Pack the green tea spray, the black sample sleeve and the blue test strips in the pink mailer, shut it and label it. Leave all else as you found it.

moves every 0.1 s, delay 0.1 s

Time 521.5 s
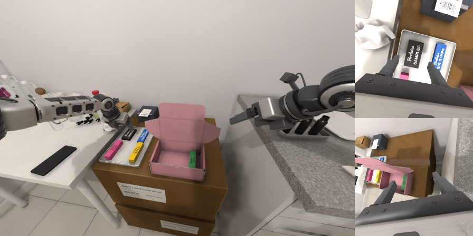C534 R552561331470576559596523519095e621533251 L423607380506593537599500485074e395534294

hold
hold
hold
L501505501500500500497
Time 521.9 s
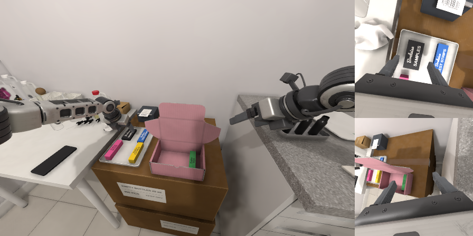C533 R552561331470576559596523519095e621533251 L424609380506593537599500485074e396536295

L501511504500500500494
L501519507
L501522508
L502520507500501501500
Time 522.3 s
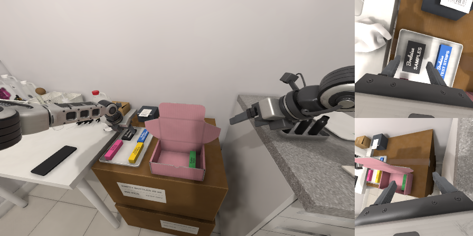C533 R552561331470576559596523519095e621533251 L424615382506593537599500485068e399539297

L501513505
L501507503500500500500
L500502501
hold
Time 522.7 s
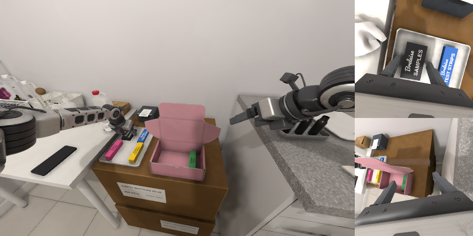C533 R552561331470576559596523519095e621533251 L424620384506593537599500484068e403543299

L499499500500500500481
L500500500
hold
hold
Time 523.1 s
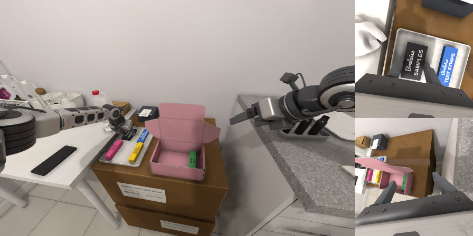C533 R552561331470576559596523519095e621533251 L424620384506593537599500484051e402543299

L500499500
L500491500
L500481499
L501467494
Re500501500 L502459485e481473488
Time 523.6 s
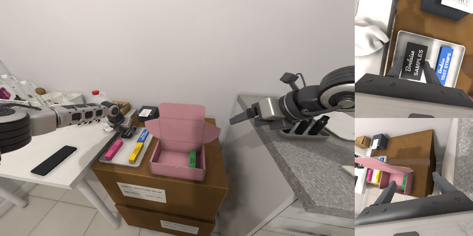C533 R552561331470576559596523519095e621533251 L424615383506593537599500484051e401541298

L504466468e472473479
L506479453e468480473
L507488445e467487468
L511490445e471491468
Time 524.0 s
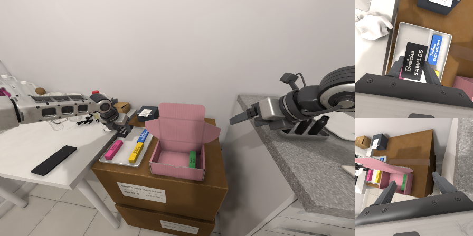C533 R552561331470576558596523519095e621533251 L426602368506593537599500484051e390531290

L519492448e481494477
L529493453
L540495463
L548497472
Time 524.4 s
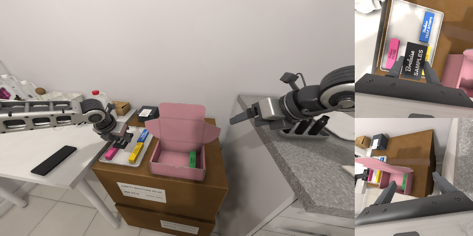C533 R552561331470576559596523519095e621533251 L436598347506593537599500484051e381528280

L553498479e523493525
L555499484e530493530
L556499490e539492533
L557500493
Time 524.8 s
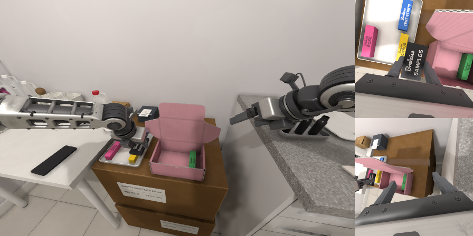C533 R552561331471576559596523519095e621533251 L458598339506593537599500484051e390526289

L557500495
L557500495
L556500496
L553500497e549501518
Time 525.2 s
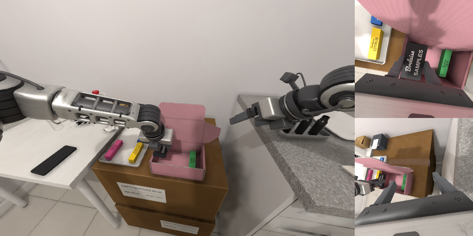C533 R552561331471576559596523519095e621533251 L479597337505593537599500484051e409525302

L541500497e537498511
L526499498
L512499499
L504500500
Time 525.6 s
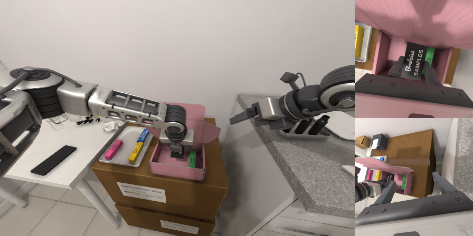C533 R552561331471576558596523519095e621533251 L497597336505593537599500484051e426524307

hold
hold
L499507501
L499516501
L500530501
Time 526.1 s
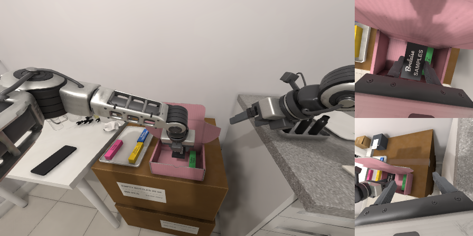C533 R552560331470575559596523519095e621533251 L498598336506593537599500484051e427525307

L500540502
L500540502e508522503
L500533501e507517502
L501523500e506511501
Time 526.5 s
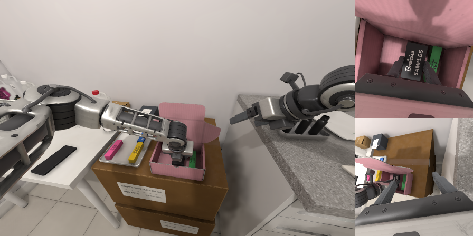C534 R552561331471576558596523519095e621533251 L498614336506593537599500484051e429534308

Re500498499 L500515500e503509500
L500506500
L500502500500500500507
hold
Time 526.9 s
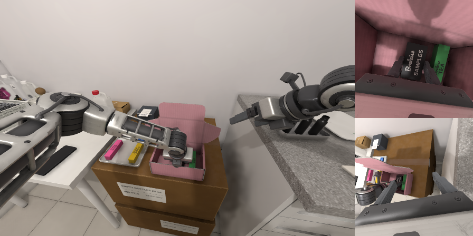C533 R552561331470575559596523519095e621532251 L498620337506593537599500484051e430538309

L500500500
hold
L500498499
L500491499
L499481498
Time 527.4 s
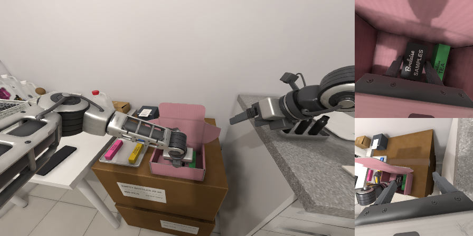C533 R552561331470576559596523519095e621532251 L498620336506593537599500484058e430538309

L499465497
L497453496e491473497
L488452497e482471494
L475460498499500500500e471475490
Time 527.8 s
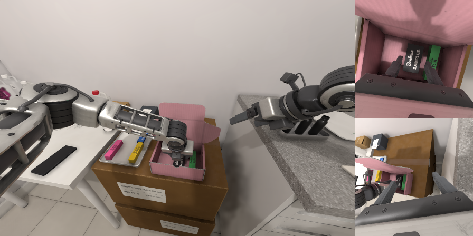C533 R552561331470576559596523519095e621532251 L498607335506593537599500484058e427530308

L459477502e458485485
L448492505498500500500e452495481
L443501506497500501500e451501478
L443502506e453503475
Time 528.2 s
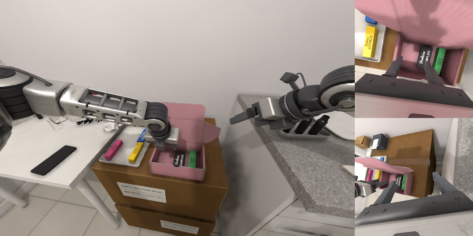C533 R552561331470576558596523519095e621532251 L482595336506593536599500484058e411523302

L443502507498500501500e456502472
L443502508498500500500
L444502512497499501500
L445503516
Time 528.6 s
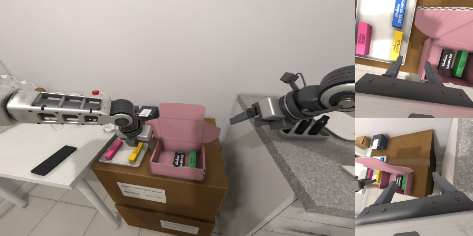C533 R552561331470575559596523519095e621532251 L461596338505594533599500484058e392525290

L448503522498500501500
L454505529497500500500e492502491
L470505541497500501500
L488506550498500501500
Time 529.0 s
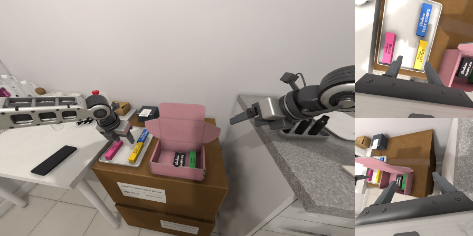C533 R552561331470575559596523519095e621532251 L436598348505596529599499485058e384527282

L507508552498501501500
L520511550
L532514543499500501500
L536518533498500501500
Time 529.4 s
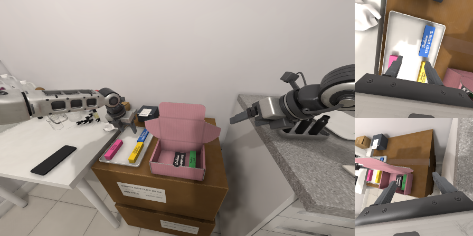C533 R552560331471576559596523519095e621532251 L436601369504597526599500484058e397530295

L527519519e535512518
L512519507500500500500e516509508
L503512501
hold
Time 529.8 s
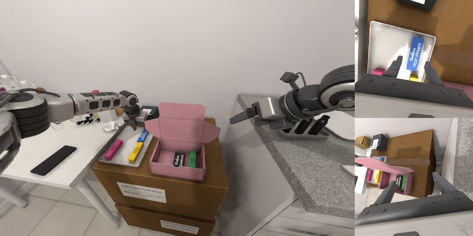C534 R552560331470576559596523519095e621532251 L445607378504597523599500484058e411535303

L502501500
L501500500
L501501500
L501505501
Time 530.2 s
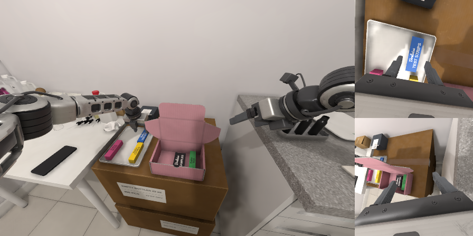C533 R552561331470576559596523519095e621532251 L446610378504597524599500484058e412537304

L501510503500500500494
L501517505
L502522506
L502520505
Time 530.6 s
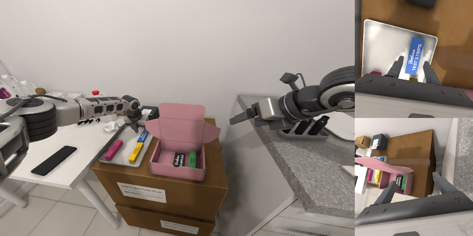C533 R552561331470576559596523519095e621532251 L446613379504597524599500484052e414539304

L501513503
L500506502
L500502501
hold
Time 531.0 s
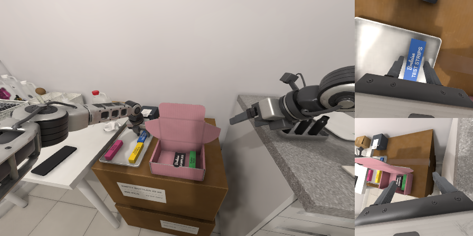C533 R552561331471576559596523519095e621532251 L447620381504597524599500484052e417544305

L500500499500500500481
hold
hold
hold
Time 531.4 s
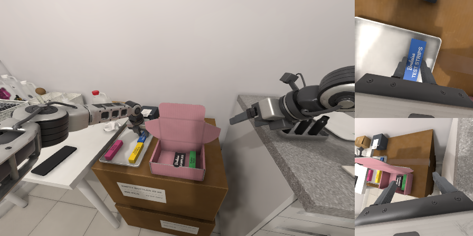C533 R552561331470576559596523519095e621532251 L447620381504597524599500484035e417544305

L500499500
L500492500
L499482500
L495467497e487478497
L489458490
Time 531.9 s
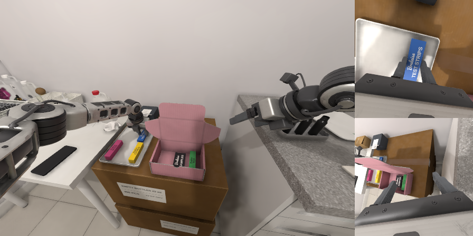C533 R552561331470576559596523519095e621532251 L447617381504597524599500484035e416542305

L478465478
L469478466
L470488456
L478491451e456486465
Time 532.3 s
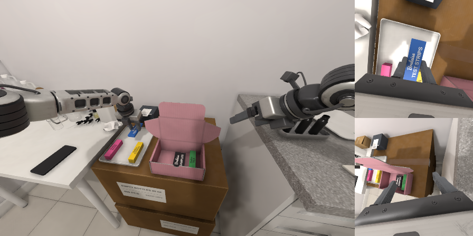C533 R552560331470575559596523519095e621532251 L438602372504597524599500484035e401531298

L492493447
L506494448
L524496456
L540496467
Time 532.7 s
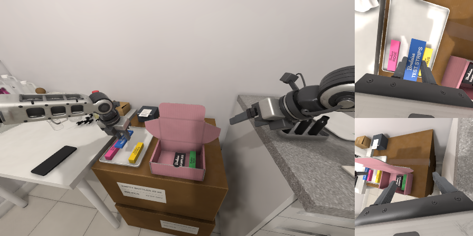C533 R552561331470575559596523519095e621532251 L434599351504597524599500484035e386528285

L551497477e519492518
L555499483e528491525
L556500490e534494528
L556499495e538497528
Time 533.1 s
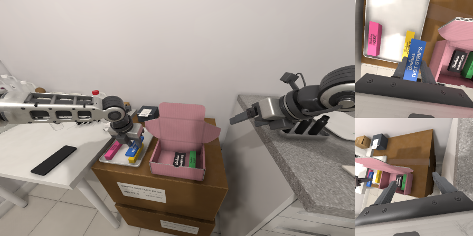C533 R552561331471576559596523519095e621532251 L453598340504597524599500484035e392525290

L555500498e541497526
L552500499e543499523
L540500500e534500516
L526500500
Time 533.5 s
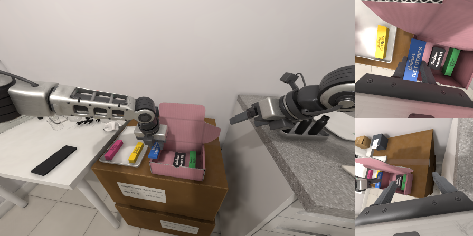C533 R552561331471576559596523519095e621532251 L476598338503597524599500484035e409523302

L512499500
L504500500
hold
L500500500
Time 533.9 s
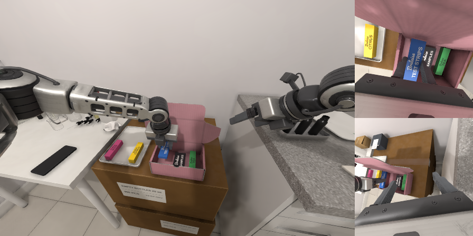C533 R552561331470576559596523519095e621532251 L483598338504597524599500484035e416524304

L500501500
L500507500
L500515501
L500529502
L500540502
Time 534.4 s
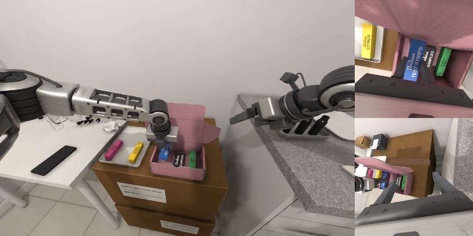C533 R552561331470576559596523519095e621532251 L484601338504597524599500484035e416525305

L500540502e507518504
L500533502
L500523501
L500515500
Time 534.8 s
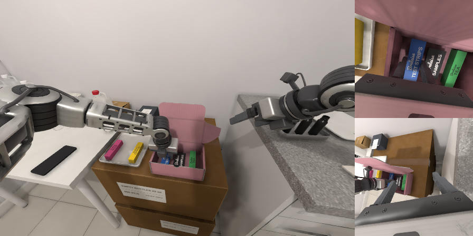C533 R552561331470576559596523519095e621532251 L483617339504597524599500484035e419533306

L500506500
L500502500500500500507
L500500500
hold
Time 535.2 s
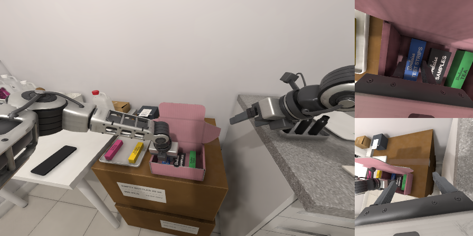C533 R552561331470576559596523519095e621532251 L484620339504597524599500484036e420536306

hold
L500498500
L500492499
L500483498
L500468497
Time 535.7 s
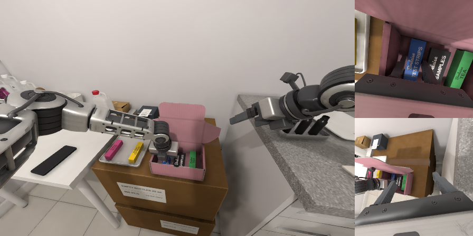C533 R552561331470576559596523519095e621532251 L483620339504597524599500484042e419535306

L499455496e491474495
L497450496501500499500e489472493
L495451497501501498540e484474490
L492457500504506495540
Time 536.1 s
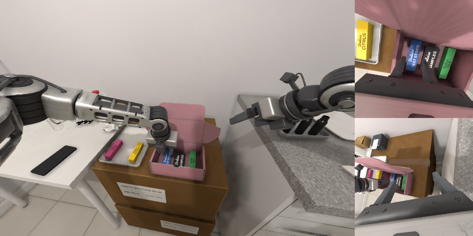C533 R552561331470575559596523519095e621532251 L483602337504597525599500484042e415526304

R499500500 L490461502507510491540
R494502503500499500500 L488463504509512489517
R486505507500498500500 L486465505509512489500
R475510514499497501500 L486469510509512489500
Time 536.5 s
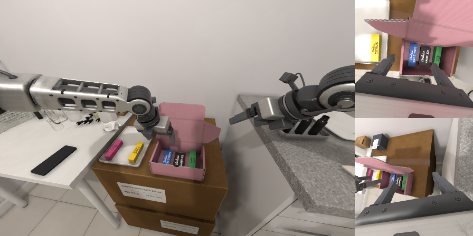C533 R551561331470575558595523519095e621532252 L479585338519593532595490472095e402520297

R466513520499495501500 L487473516509511489500
R461515522500494500500 L487479524509511489500
R462515521501494500500 L488484528509512489500e482509485
R471511516500496500500 L490489526508510491500
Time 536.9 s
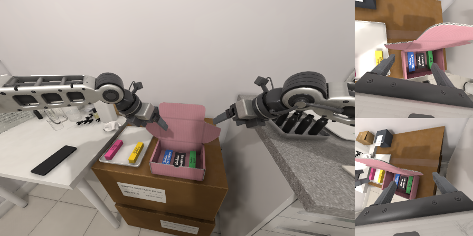C533 R538566339466576556594524525095e614533265 L473573344539583539587480454095e389523287

R482507510500498500500 L492493520506506494500
R492503505 L496496511503503496500
R497501501
hold
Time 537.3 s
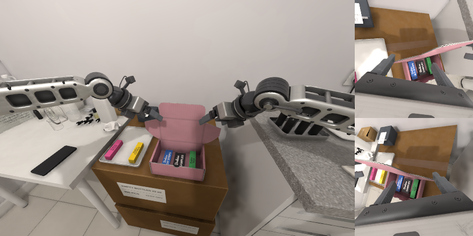C533 R529570343464576554593524529095e608534273 L470570353552575541579476444095e386526285

hold
hold
hold
R499504503 L503504502
R496508506 L506508504
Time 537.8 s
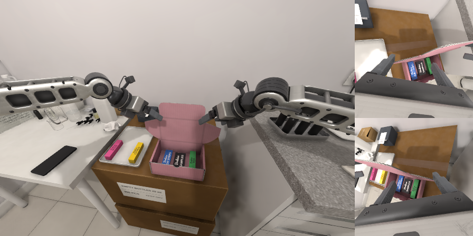C533 R529570343464576554593524529095e608534273 L470570353552575541579476444095e386526285

R494513509500499500500 L509513506
R493515511 L510515507500500501500
R494514510 L510514507
R495510507500501500500 L507511506500499500500
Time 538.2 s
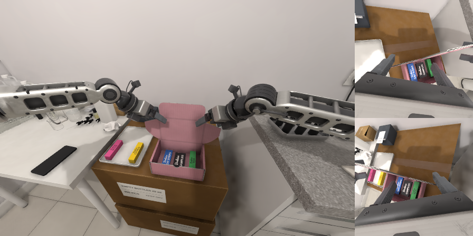C533 R526575347463576554592524530095e606537275 L474575356551576541579477443095e389528288

R499506504500507500500 L503507504500493500500
R501504502500513501500 L499504502499487499500
R501501498498515504500 L499500498496486497500
R500498495496514508500 L499497496494486494500e499494498
